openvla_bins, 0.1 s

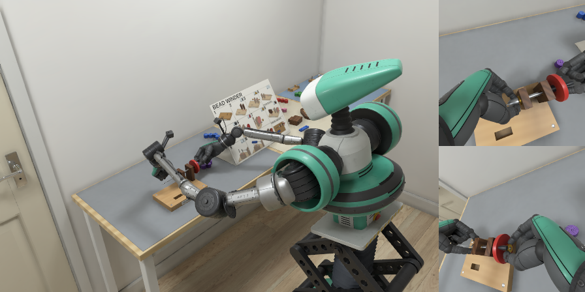R -95 77 1682, -50 76 -41, -63 0 78, 5, tips 14 32 124, 16 61 125, 6 44 66, -10 41 59, -21 40 54. L -181 125 1613, 62 61 50, 63 0 -78, 3, tips 15 -33 124, 16 -58 126, 7 -45 63, -10 -43 55, -22 -42 51. Base. Camera 1773, -6 -87 -50

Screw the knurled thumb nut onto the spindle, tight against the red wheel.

128 128 128 128 128 128 1 128 128 128 128 127 128 128 129 127 128 128 128 128 128 128 128 128 128 128 128 128 0 128 128 128 128 128 128 128 128 128 128 128 128 128 128 128 128 128 128
